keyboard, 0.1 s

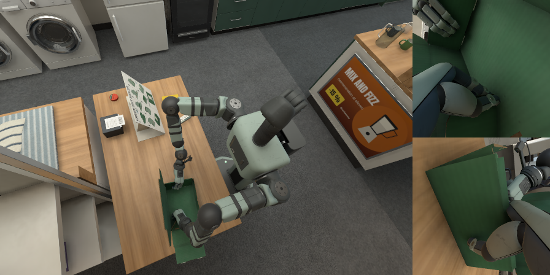R -73 1161 222, -39 88 -26, 31 -14 -94, 16, tips 12 31 102, 17 60 105, 3 59 105, -11 58 102. L -54 1179 33, -31 93 -20, 40 -6 -91, 0, tips 22 -32 105, 18 -40 105, 4 -35 100, -10 -38 100. Base. Camera 1197, 8 91 41, 100 -9 0

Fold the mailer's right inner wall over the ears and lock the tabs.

R> f5 s1 x16 thumb 0 2 -1 index 0 -2 -1 middle 1 -2 0 ring 0 -2 0
